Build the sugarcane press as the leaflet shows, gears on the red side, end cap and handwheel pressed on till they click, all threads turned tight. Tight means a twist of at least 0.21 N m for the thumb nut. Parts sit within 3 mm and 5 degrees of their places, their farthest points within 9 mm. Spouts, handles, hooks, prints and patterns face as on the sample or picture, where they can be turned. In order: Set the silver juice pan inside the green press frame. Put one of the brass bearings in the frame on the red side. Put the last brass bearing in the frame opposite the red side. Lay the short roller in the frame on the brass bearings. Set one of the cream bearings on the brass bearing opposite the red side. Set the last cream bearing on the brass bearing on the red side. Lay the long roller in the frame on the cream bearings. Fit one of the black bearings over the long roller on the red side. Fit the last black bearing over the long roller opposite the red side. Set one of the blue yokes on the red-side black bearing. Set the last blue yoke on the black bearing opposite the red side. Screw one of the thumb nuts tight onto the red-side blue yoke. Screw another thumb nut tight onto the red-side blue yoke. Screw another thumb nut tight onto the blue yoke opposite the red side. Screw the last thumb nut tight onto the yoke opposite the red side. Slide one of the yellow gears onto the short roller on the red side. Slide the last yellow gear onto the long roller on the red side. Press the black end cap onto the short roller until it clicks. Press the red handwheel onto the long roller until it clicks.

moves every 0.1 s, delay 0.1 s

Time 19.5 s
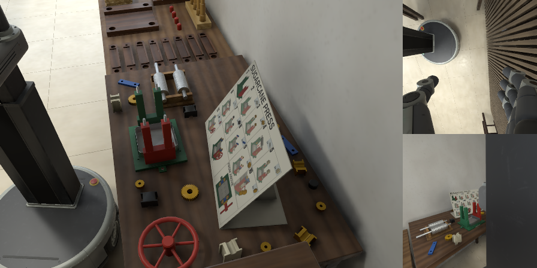C547 R311632327500600500507500400140t500417676i530580678m500580679r470580679e310502405

B503501505
B507501513
B511501519
B515501526
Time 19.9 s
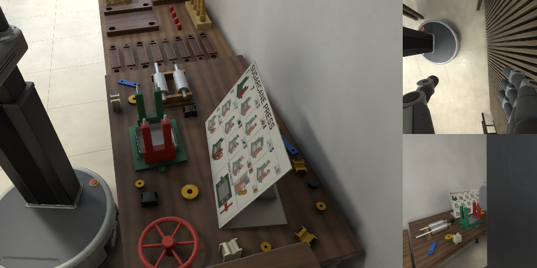C547 R313632326500600500509500400140t500417676i530580678m500580679r470580679e311502404

R501500500 B519501532
B523501538
B526501544
B529502550
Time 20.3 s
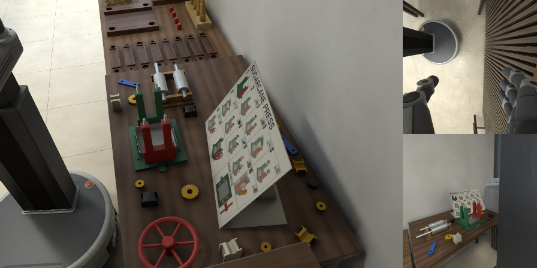C547 R326632317500600500519500402140t500417676i530580678m500580679r470580679e316502395

B531502556
R501500500 B534502560
B536502565
B539503570
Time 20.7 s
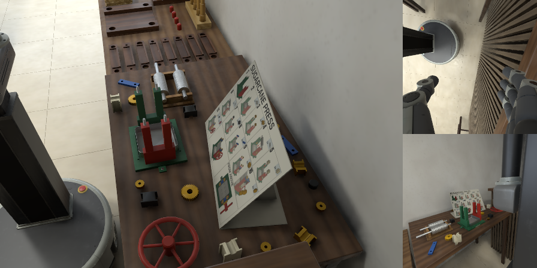C547 R346632308500600500534500406140t500417676i530580678m500580679r470580679e325502381

R501500500 B540503574
B541503575
B542503577
B543503579
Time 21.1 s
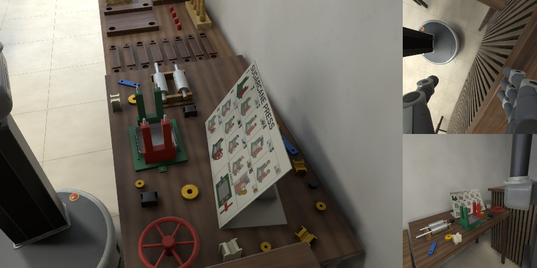C547 R382632299500600500557500418140t500417676i530580678m500580679r470580679e341502366

B543503580
B543503580
B542503579
B541503577
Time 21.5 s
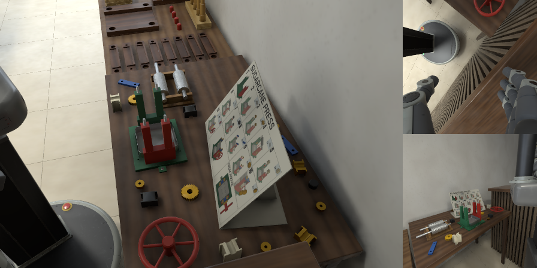C547 R418632300500600500576500435140t500417676i530580678m500580679r470580679e362502354

B540503575
B539503572
B537503568
B534503563
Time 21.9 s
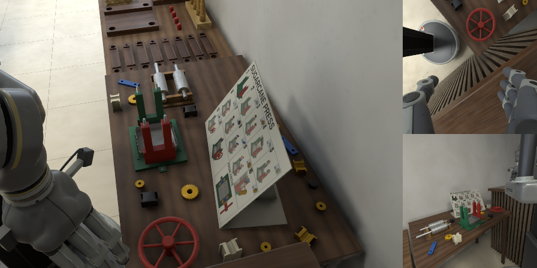C547 R451632309500600500589500455140t500417676i530580678m500580678r470580679e384502348

B532502558
B529502552
B526502546
B522502540
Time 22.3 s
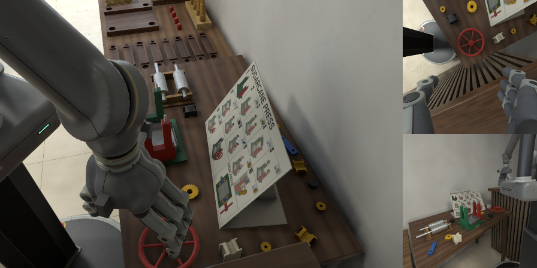C547 R475632322500600500596500472140t500417676i530580678m500580679r470580679e401502348

R499500500 B519501532
R499500499 B515501526
B511501520
B507501514
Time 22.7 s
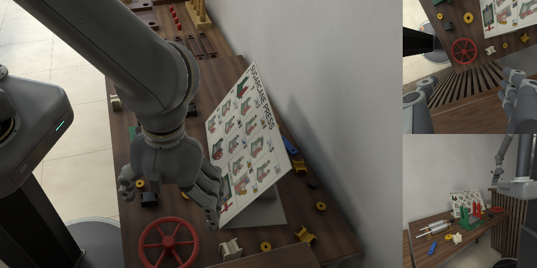C547 R488632331500600500599500483140t500417676i530580678m500580679r470580679e412502349

R499499499 B503501507
hold
hold
hold
